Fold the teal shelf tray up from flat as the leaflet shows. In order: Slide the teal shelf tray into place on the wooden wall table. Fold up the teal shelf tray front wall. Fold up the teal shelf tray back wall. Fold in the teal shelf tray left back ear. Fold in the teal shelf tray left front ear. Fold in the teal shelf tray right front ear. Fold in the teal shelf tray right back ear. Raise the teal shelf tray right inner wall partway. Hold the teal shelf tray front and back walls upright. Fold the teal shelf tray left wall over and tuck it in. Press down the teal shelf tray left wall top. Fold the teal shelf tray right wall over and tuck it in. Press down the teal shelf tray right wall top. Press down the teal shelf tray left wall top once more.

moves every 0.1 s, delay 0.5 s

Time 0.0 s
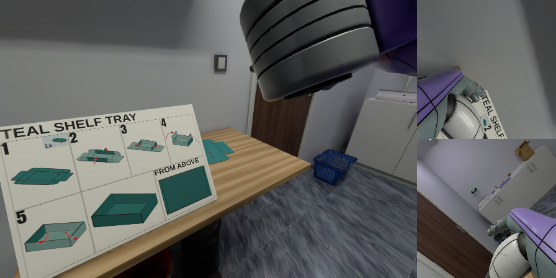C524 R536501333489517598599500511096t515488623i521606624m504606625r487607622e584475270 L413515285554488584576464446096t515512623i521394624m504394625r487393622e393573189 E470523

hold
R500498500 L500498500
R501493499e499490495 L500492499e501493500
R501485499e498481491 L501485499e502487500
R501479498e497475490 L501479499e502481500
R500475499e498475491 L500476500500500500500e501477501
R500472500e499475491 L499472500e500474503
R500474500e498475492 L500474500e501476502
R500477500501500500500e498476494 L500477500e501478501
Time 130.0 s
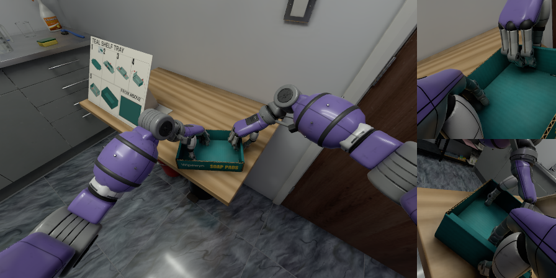C546 R528612346494600500400494496003t515541622i520559625m504558624r488557621e586560285 L492614345519598492451503413066t515494624i521413625m504413625r488412621e431590269 E500546

R500501500500500498500t501516494i498489496m500495498r500499500 L531490474497485503500t500504500i500496500m500497500r500496500
Rt501515494 L534493471497484504500t500502500i500498500r500498500e519498507
L536495470497483504500t500504500i500496500m500495500r500496500e514489515
Rt501516494i499488495m501494497 L535496471497483504500t500502500i500498500m500498500r500498500e515484520
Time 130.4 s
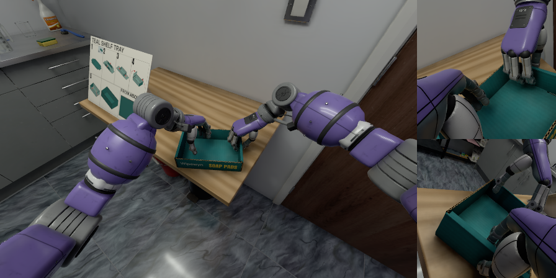C546 R528611346498600499400498496004t516540622i523560625m504558623r487557621e585558285 L495600342519598493455502411068t515494624i521412625m504412625r488411621e432587272 E500546

Rt501515494 L532499475497486503500t500504500i500497500m500496500r500496500e517484519
L529502481497490502500i500498500m500498500e517484517
Ri499488496 L525506489498494501500e514486513
L520509495e509489509
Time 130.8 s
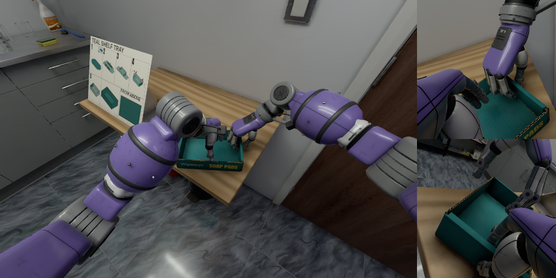C546 R528611346500600500400500496004t515540622i521560625m503559624r487557621e585558286 L509597330516599493477497403075t515498624i521408625m504408625r488408622e440587275 E500546

L511507498e504494505
L504503499500500500500
L500500500
hold
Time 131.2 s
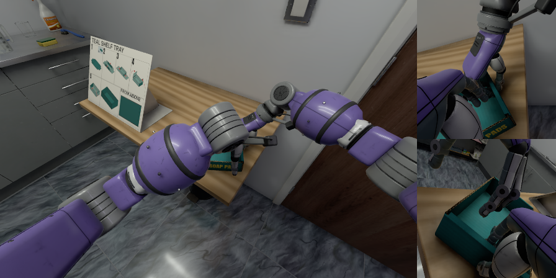C546 R528611346500600499400500496004t515540623i521560625m504558623r487557621e585558286 L521597322514599493493493400082t515502624i521405625m504405625r488404622e447580282 E500546

Rt501514495m500493497
hold
R500500499
hold
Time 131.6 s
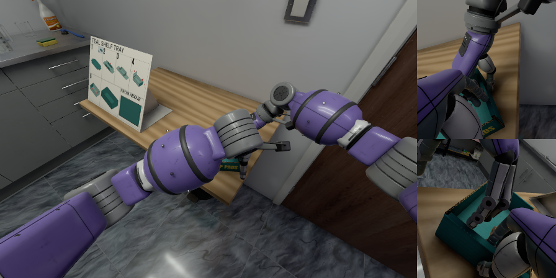C546 R528611346500600499400500496004t515540623i521560625m504558623r487557621e585558286 L524599321513599493494493400082t515502624i521405625m504405625r488404622e448579283 E500546

hold
hold
L500503500
L500507500
L500509500
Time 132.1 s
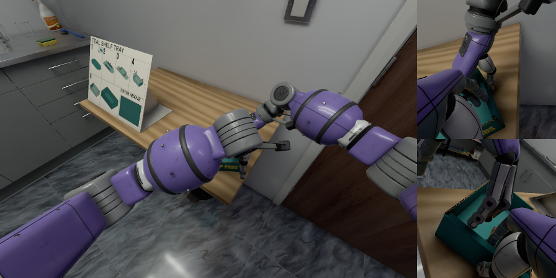C546 R528611346500600499400500496004t515539623i521559625m504558623r487557621e585558286 L524599322513599493494493400082t515502624i521405625m504405625r488404622e448579283 E500546

L500508500
L499510500
R500499499 L499512499
L499514499
L499516499
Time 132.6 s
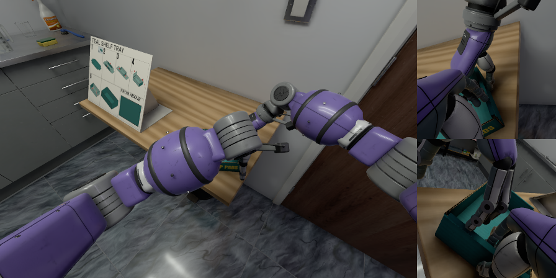C546 R528612346500600499400500496004t515539623i521559625m504558623r487557621e585558286 L524601322514599493494494400082t515502624i521405625m504405625r488404622e448580283 E500546

L498516500
Li499499500
hold
L499515499
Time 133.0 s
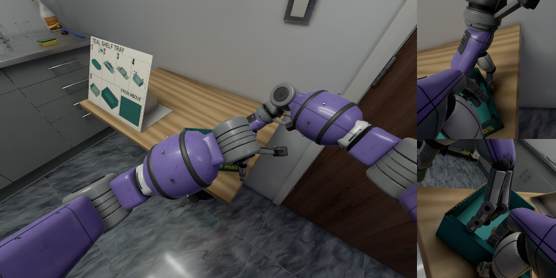C546 R529612346500600500400500496004t514539623i521559625m504558623r487557621e586559286 L524602322515599496494497400082t515502624i521405625m504405625r488404622e447581282 E500546

Rt503516494r499500500 Li499498501
hold
hold
Rm500494497r502497499 Li500498500
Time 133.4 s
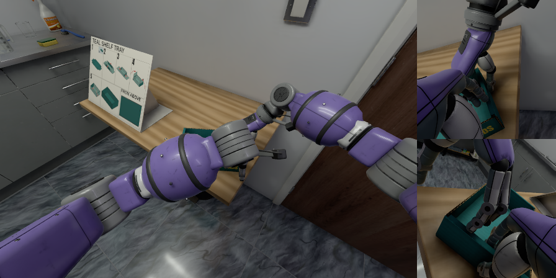C546 R529612346500600500400500496005t514539623i521559625m504558624r487557621e586559286 L524602322515599497494498400081t515502624i521406625m504405625r488404622e446581282 E500546

hold
Rt503515495m500495497r501497499
Rt501507498i500495498m501497499r500499500
R500498501t500500499i500501500m501500500r499501500
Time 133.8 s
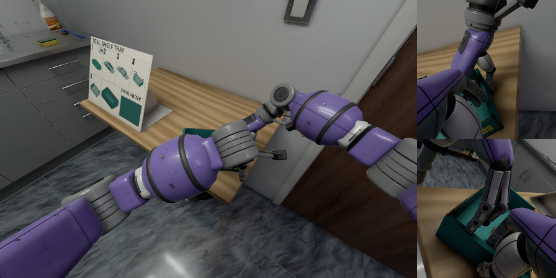C546 R529612346500600500400500496004t514539623i521559625m504558624r486557621e586559286 L524602322516599498494499400082t515502624i520405626m504405625r488404622e446581282 E500546

R500498501t500499500m500501500r499502500 Li500498499
Rt500499500i500502500m500502500r499503500
Li501498499
Rt500501500i500501500m500501500r500501500
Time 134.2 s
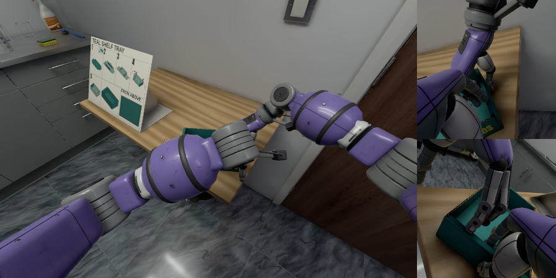C546 R529612346500600500400500496005t514538623i521559625m503558623r488556621e586559286 L524602322515599498494499400082t515502624i521405626m504405625r488404622e446581282 E500546

R500497501t501493500i500505500m500505500r500507500 L499509500
R500492502t501494500i500502500m500502501r501505500 L498502500i500499501
R501483503t501492500i500504500m500505501r501507500 L496493498e500491508
R501474502i500503500m500504501 L493484496e493484512
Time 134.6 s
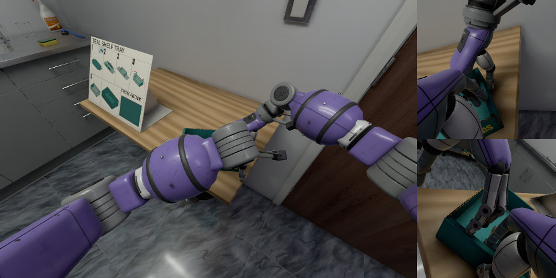C546 R529611346500600500400500496009t514536624i521561625m504560624r486559621e586558286 L524602322515599498494499400082t515502624i521404625m504405625r488404622e446581282 E500546

R501468500500501500500t500494500i500506500m500507500r500506500 L485479498500502501500t500501500m500499500r500499500e484483511
R503467498500503502500m500506500 L475481503504504500500i499501500e473488504
R510474496501507504500t500494500i500505500m500505500r500505500 L465486511507506500500t500502500i499500500m500498500r500498500e462492497
R516480493502511507500t500495501i500504501m500505501r500505500 L459488517510507500500t501500500m500499500r500499500e454492492
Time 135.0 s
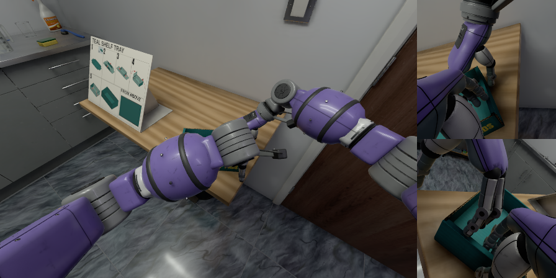C546 R528607346500600499400500496019t515530624i521565625m504563625r487565621e586557286 L523601321514599494494495400083t515502624i522403625m504405625r488404622e446580282 E500546

R520485489502514509500t501494500i500505500m500505500r500505500 L457491519511508501500t500502500i500498500m500497500r500498500e450492488
R522487487503516510500t501495500i500505500m500505500r500505500 L455491520512508501500t501500500i501500500m500499500r499500500e449491483
R522488488503516510500t500495500i500504500m500504500r500504500 L455491521512508500500t500503500i500498500m500497500r500497500e450489479
R522489488503516510500i500504500m500504500r500504500 L454491521512508500500t500501500i500499500m500500499r500499500
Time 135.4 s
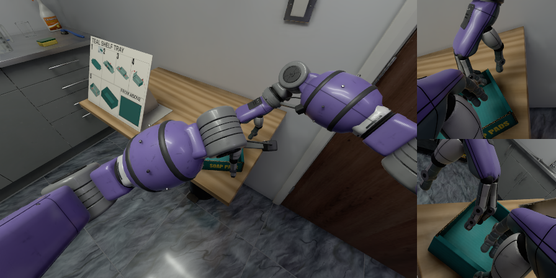C546 R530594345497600501400497501032t514524624i521571625m504571625r487571622e591552284 L513594323513599499489501401084t515503624i521403625m504404625r488403622e435575284 E500546

R522489488502516510500t500495500i500504500m500504500r500504500e529493463 L455492520512509500500t500503500i500497500m500497500r500497500
R522489488503516510500i500504500m500505500r500504500 L455491521512509500500t500501500i500499500m500499500r500499500
R522489487503516510500t500495500i500504500r500504500 L455491521512508500500t500503500i500497500m500497500r500497500
R522489487503515510500t500491500i500508500m500508500r500508500 L454492521512508500500m500498500
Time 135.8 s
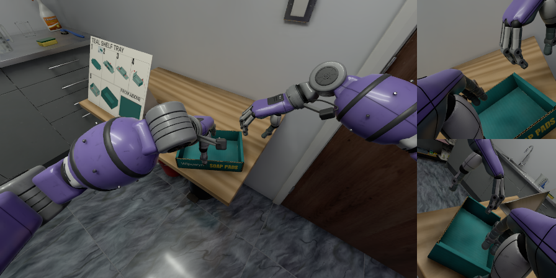C546 R539588341485599507404483523045t515517624i521577625m504577625r487578622e605552271 L495589332513598515477518404088t515504624i521402625m504402626r487401622e414571278 E500546

R516492491502511507500t500489500i500510500m500510500r500510500 L466493515509506500500i500499500
R507497496 L483497507
R501500500500501501500 L497500502
hold
